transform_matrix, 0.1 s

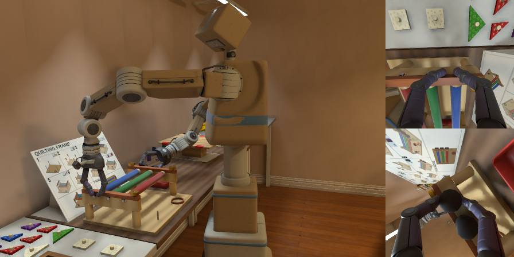R 424 -38 112, 58 76 -29, -56 12 -82, 36, tips 0 -26 145, 0 27 146. L 486 319 130, 0 0 -100, 98 -20 0, 13, tips 0 16 146, 0 -14 146. Base. Camera -51 1306 548, 17 -97 -18, -98 -17 -3
right matrix: 0.590 -0.558 0.584 0.424 -0.639 0.119 0.760 -0.038 -0.494 -0.821 -0.287 0.112; gripper: 0.036; thumb: 0.000 -0.026 0.145; index: 0.000 0.027 0.146
left matrix: 0.205 0.979 0.002 0.486 0.979 -0.205 0.002 0.319 0.002 0.002 -1.000 0.130; gripper: 0.013; thumb: 0.000 0.016 0.146; index: 0.000 -0.014 0.146
base: 0.000 0.000 0.000

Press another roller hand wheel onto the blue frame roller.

right matrix: 0.589 -0.558 0.584 0.426 -0.640 0.119 0.759 -0.031 -0.493 -0.821 -0.287 0.112; gripper: 0.020; thumb: 0.000 -0.004 0.138; index: 0.000 -0.007 0.131
left matrix: 0.205 0.979 0.002 0.486 0.979 -0.205 0.001 0.315 0.002 0.002 -1.000 0.129; gripper: 0.014; index: 0.000 -0.015 0.146
